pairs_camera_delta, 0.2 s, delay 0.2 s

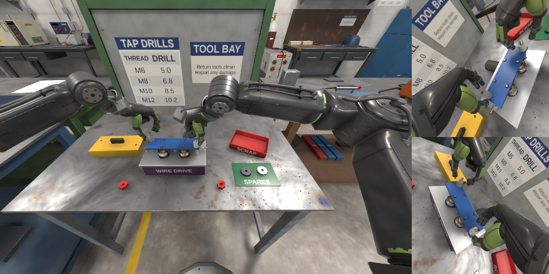R -35 4 494, 0 76 65, -58 -53 62, 35, tips 15 22 124, 24 72 125, 6 72 125, -10 40 66, -21 39 60. L -212 -19 520, 1 76 65, -56 54 -63, 35, tips 15 -22 125, 24 -72 125, 6 -72 125, -10 -40 66, -21 -39 60. Base. Head 0 40. Camera 1319, 0 -76 -64

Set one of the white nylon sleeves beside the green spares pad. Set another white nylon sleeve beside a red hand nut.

R: position x=+0 y=+14 z=+11 rotation rx=+0.0 ry=-0.1 rz=+0.1 grip=-16 thumb thumb_x=+0 thumb_y=+9 thumb_z=+0 index index_x=+0 index_y=-7 index_z=+0 middle middle_x=+0 middle_y=-9 middle_z=+0 ring ring_x=+0 ring_y=+0 ring_z=+1 little little_x=+1 little_y=+0 little_z=+0 | L: position x=+0 y=+13 z=+12 rotation rx=+0.0 ry=+0.0 rz=+0.0 grip=-15 thumb thumb_x=+0 thumb_y=-7 thumb_z=+0 index index_x=-1 index_y=+9 index_z=+0 middle middle_x=+0 middle_y=+7 middle_z=+0 ring ring_x=-1 ring_y=+0 ring_z=+0 little little_x=+0 little_y=+0 little_z=+0 | base forward=+0 left=+0 turn_left=+0.0
